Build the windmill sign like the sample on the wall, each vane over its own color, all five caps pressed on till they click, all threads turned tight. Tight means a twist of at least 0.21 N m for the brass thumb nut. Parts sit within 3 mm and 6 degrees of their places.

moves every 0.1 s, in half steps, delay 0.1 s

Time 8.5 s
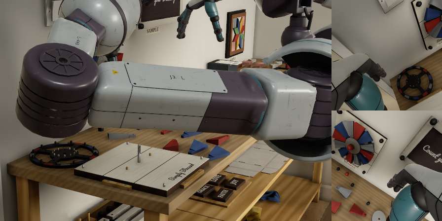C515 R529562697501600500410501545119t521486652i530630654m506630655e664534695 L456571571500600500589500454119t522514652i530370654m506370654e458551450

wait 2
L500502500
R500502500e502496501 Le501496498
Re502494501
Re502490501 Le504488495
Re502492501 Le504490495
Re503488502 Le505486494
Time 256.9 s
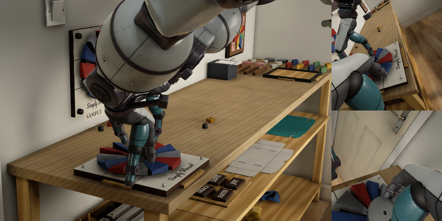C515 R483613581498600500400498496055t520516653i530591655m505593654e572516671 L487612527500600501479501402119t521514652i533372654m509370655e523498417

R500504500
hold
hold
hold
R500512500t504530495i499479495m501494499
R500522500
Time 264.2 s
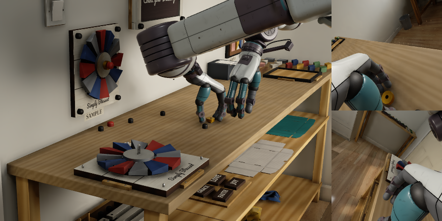C515 R559606629500600500442500418041t522527653i529588655m506589655e651499713 L542630693500600500416500446044t522474653i534410654m509411654e499553574

Li500505500m500505500
Lt500497500i500505500m500505500
Lt500497500i500505500m500505500
Lt500496500i500505500m500505500
Lt499496500i500505500m500505500
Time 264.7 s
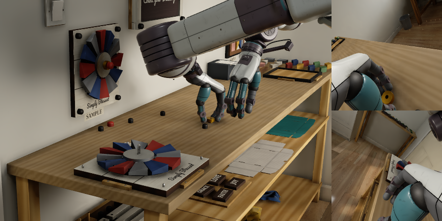C515 R559606629500600500442500418041t522527653i529588655m506589655e651499713 L542630693500600500416500446029t522468653i534419655m509419654e499553574

Lt499496500i500505500m500505500
Lt500496500i500502500m500505500
Lt500499500m500501500
Lt501495499i500502499m500501499
Lt501490498i499505499m500503498
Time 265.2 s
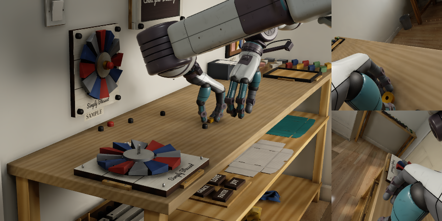C515 R559606629500600500442500418041t522527653i529588655m506589655e651499713 L542630693500600500416500446023t521466654i534422655m509423655e499553574

Lt501488497i499506498m500505498
Lm500505498
L500494500t501488497i499507498m500506498
L500486500
L500474500e490480500
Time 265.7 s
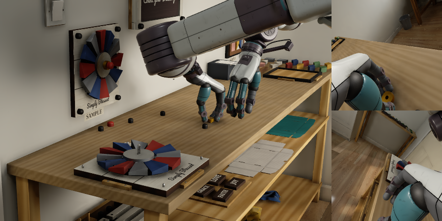C515 R559606629500600500442500418041t522527653i529588655m506589655e651499713 L542629693500600500416500446021t522464653i534422655m509424654e499553574

L500470500
L500476500
hold
hold
hold
L485494473
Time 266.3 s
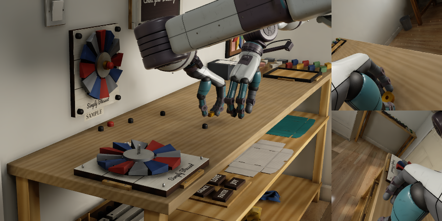C515 R559606629500600500442500418041t522527653i529588655m506589655e651499713 L542625693500600500416500446021t522464653i534423655m509424654e497550574

L468490443
L447484411e447490411
L439480392e442484395
L432478382e444480383
L433480380e453482381
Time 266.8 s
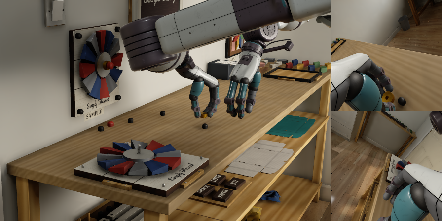C515 R559606629500600500442500418041t522527653i529588655m506589655e651499713 L533622678500600501416500446021t522464653i534423655m509424654e488548558

L435480381e461482381
L435480381e466480380
L433480380e473478381
L431478381e481476381
L431478381e488474382
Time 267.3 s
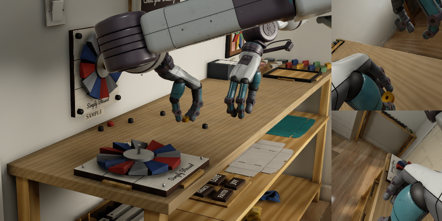C515 R559606629500600500442500418041t522527653i529588655m506589655e651499713 L516617648500600501416500446021t522464653i534423655m509424654e478543527

L433480380e492474383
L433480380e498472385
L433480380e504470387
L432478382e509468391
L433478380e515468395
